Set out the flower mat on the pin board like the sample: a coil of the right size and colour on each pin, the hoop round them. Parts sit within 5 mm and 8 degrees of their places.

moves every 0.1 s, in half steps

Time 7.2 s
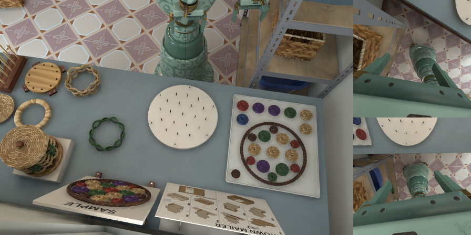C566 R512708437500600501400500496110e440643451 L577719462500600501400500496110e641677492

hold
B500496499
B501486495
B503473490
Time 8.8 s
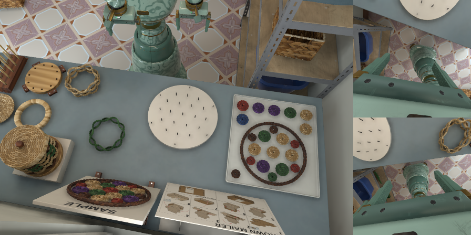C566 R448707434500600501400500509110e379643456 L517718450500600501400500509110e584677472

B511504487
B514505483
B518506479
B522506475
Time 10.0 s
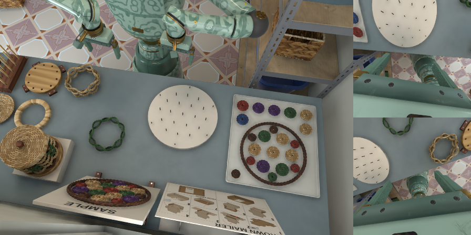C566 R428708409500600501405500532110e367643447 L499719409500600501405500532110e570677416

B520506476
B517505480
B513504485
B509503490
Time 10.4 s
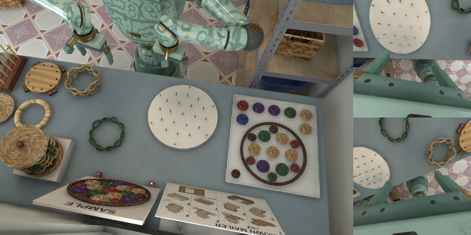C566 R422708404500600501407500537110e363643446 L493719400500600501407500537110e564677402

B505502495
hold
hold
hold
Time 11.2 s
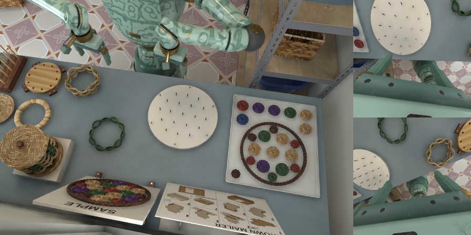C566 R419708404500600501408500539110e361643446 L495719398500600501406499535084e564677401

R435498517500512500500 L565498469500476500470
R415498526500516500500 L583500459500470500500
R404500535500520500500 L591500456500464500500
R401500543500522502500 L589500456500462500500
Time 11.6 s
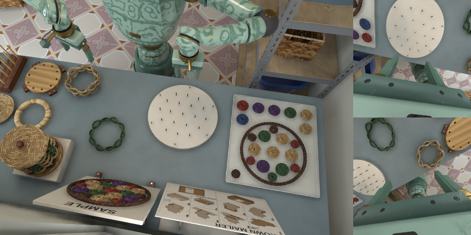C566 R401708410501600500413501550110e349644457 L512719389499600501401499512069e577674414

R404500549500524502500 L587498456498462498500
R412500554500522500500 L585500458498462498500
R426500554500518500500 L585500459500462500500
R438500550502516502500 L587500458500462500500
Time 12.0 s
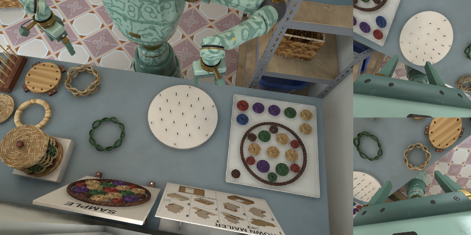C566 R384708420501600500422501562110e336645474 L530719380499600501401499484069e584670426

R458498538502510502500 L587498456498462498500
R474498527502506500500 L587500456498462498500
R486498514500504500500 L585500458500464500500
R495500505 L581500459500468500500
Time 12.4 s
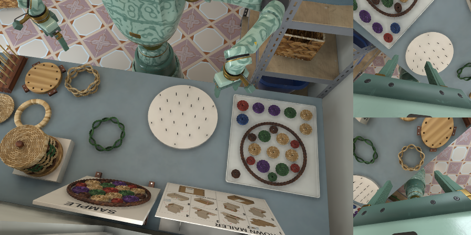C566 R378707425501600500425501566110e332647482 L549719371499600501409500458069e587667431

L565500467498478500500
L546500476498484498500
L524500489
hold
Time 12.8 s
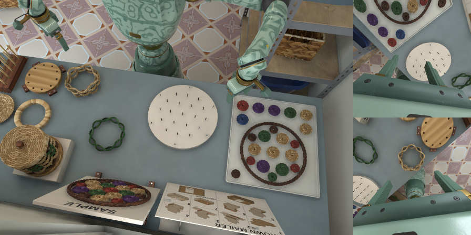C566 R379708425500600500425500566110e332647482 L557719366500600500414500449069e587667432

L500498500500500500500
hold
hold
hold
R500498502
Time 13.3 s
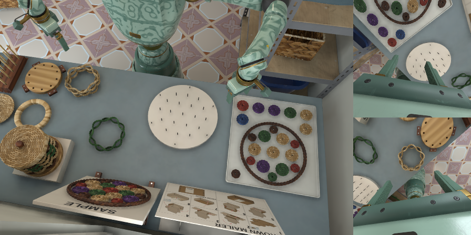C566 R379708425500600500425500566110e332647482 L557718366500600500414500449069e587667432

Le500508498
hold
R500498500e500506500 Le500514500
Re500508500 L500496502e500518500
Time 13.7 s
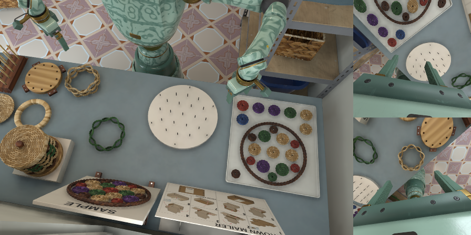C566 R378707425500600500425500566110e332647482 L557719366500600500414500449069e587669431

Re500514500 Le500522500
Re500516500 Le498522498
Re500516500 Le498526498
Re500518500 Le498528498
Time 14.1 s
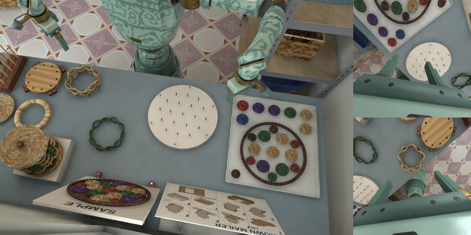C566 R378707425500600500425500566110e332651482 L557718366500600500414500449069e586674431

Re500520498 Le499530496
Re498522498 Le497532493
Re500520498 Le497532493
Re500522498 Le497534493
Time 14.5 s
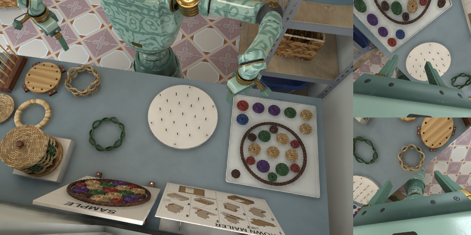C566 R378707425500600500425500566110e332655482 L557718366500600500414500449069e586680430

Re501524496 L502500502500500500500e495536491
Re501526496 Le495536491
Re501524496 Le495534489
Re501524496 Le494534487
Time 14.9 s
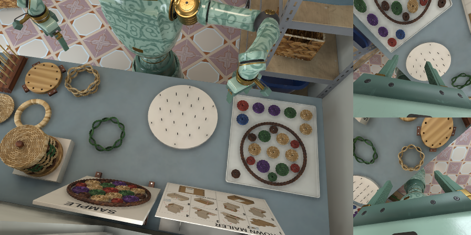C566 R378707425500600500425500566110e332660481 L557718366500600500414500449069e585688428

Re501524494 Le494532487
Re501524494 Le493530489
Re501520494 L500500500e495520493
Re501520494 L502502502e496506501
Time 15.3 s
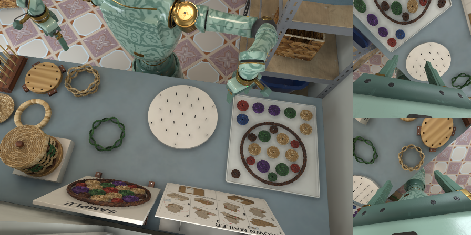C566 R379707425500600500425500566110e332665480 L557718366500600500414500449069e584694426

R500500500e501518496 Le495492507
R500502502e501518496 Le495488509
Re501516496 L500500500e494486511
Re501514496 L500500500500500502500e492486511
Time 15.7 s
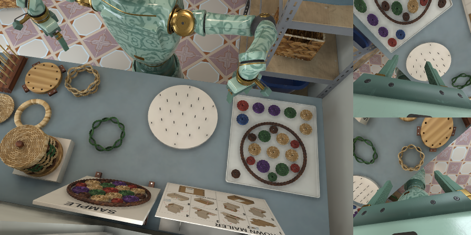C566 R378707425500600500425500566110e332669480 L557718366500600500414500449069e583692428

R500500500 Le493488509
hold
Re500504498 Le495492505
L502502502
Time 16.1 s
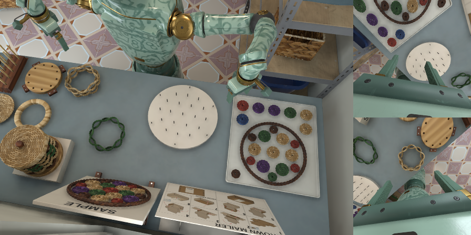C566 R379707425500600500425500566110e332671479 L557718366500600500414500449069e582689429

R500502502
L500500500
hold
hold
L498518500e500502500
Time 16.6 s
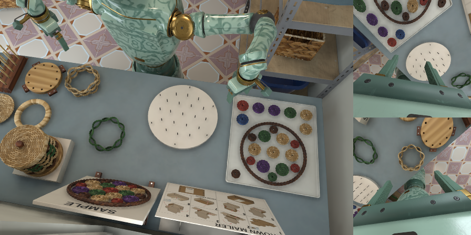C566 R378707425500600500425500566110e332671479 L557719366500600500414500449069e581689430

L496534497e502508502
L499540496500500498500
L499534496
L498520498
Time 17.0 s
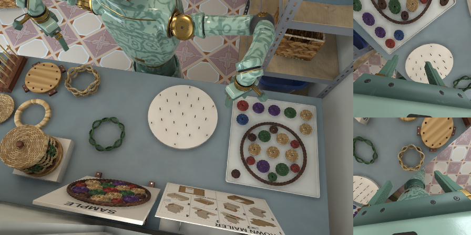C566 R378707425500600500425500566110e332671479 L556727365500600500414500449069e582692430

hold
L500500502
hold
R500502500 L500502500
R500512498e494520487 L502512500e483448520
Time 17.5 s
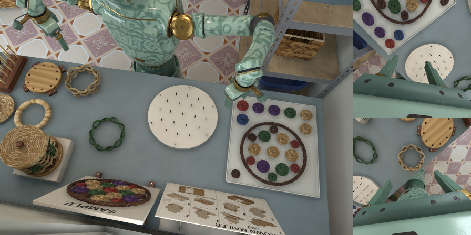C566 R379708425500600500425500566110e332671479 L556728365500600500414500449069e582692430

R498530498502500500500e485548476 L500528500502500500500e459406535
R496544497e482564471 L498538498e439408528
R498546498e483566475 L498544498e437438517
R502538500e487558480 L502538500498500500500e441464514
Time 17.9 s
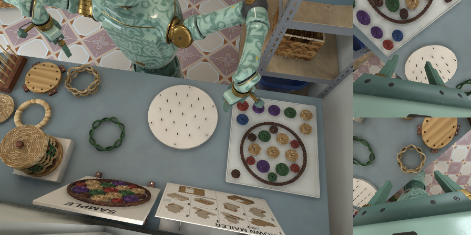C566 R378717424500600501424500566110e329683474 L556737365501600502414501450069e572676435

R503522507e490542484 L503522505e452474511
R501508506498500500500e495522493 L501506504498500502500e466476509
R501498504e498506498 L501498504
hold
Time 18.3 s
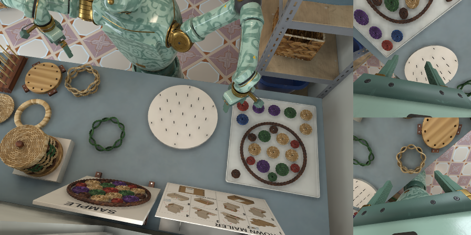C566 R378718425500600500424500566110e328689472 L556738365500600500414500450069e564671436

hold
hold
L510514512500498500500e517516510
L525530526500496500500e533536523
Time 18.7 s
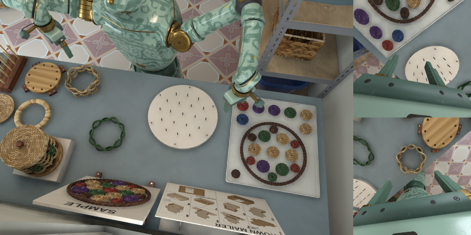C566 R378719425501600500424500565110e328689472 L558740367500600500414500449069e566673437

L541550540500492500500e545554537
L552566550500490498500e540554548
L557572555500488498500e527540550
L558576559500488500500
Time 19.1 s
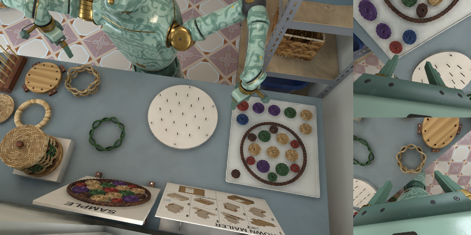C566 R378719425501600500424500565110e328689472 L569754377500600500418500442069e574683446

L557580557500488500500
L551584552500488498500
L539580540500490498500e512530518
L526574528500492498500e513530508
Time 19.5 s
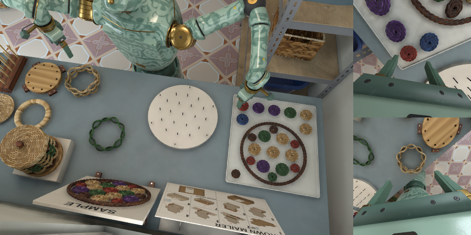C566 R378719425501600500424500565110e328689472 L578771387500600500423500436069e576689454

L514558514e510524497
L507538505e507514493
L502518502500498500500e505508495
hold
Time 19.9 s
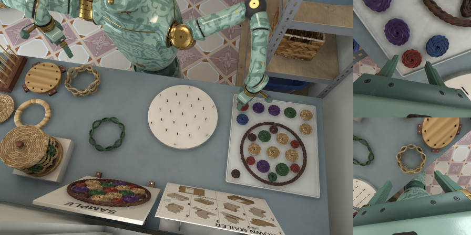C566 R378719425500600500424500565110e328689472 L580779388500600500425500434069e578693454

hold
hold
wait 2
L500508500
L500516500
